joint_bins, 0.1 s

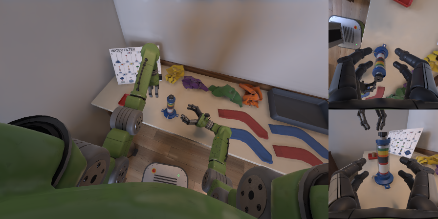R joints 18 -14 27 67 122 -100 21, 499 -73 141, 42 91 0, 91 -42 0, 76, tips 18 -46 146, 18 46 147, -18 46 147, -18 -46 147. L joints -6 4 84 26 65 -153 -101, 551 148 250, -1 -1 -100, 99 15 -1, 50, tips 18 33 147, 18 -33 146, -18 -33 147, -18 33 147. Torso joints 721. Base. Camera 101 11 793, 52 9 -85, 16 -99 0

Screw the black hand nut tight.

128 128 128 128 128 128 128 154 128 128 128 128 128 128 128 128 128 128 128 128 132 127 129 129 129 127 125 101 128 128 128 128 128 128 128 128 128 128 128 128 128 128 128 128
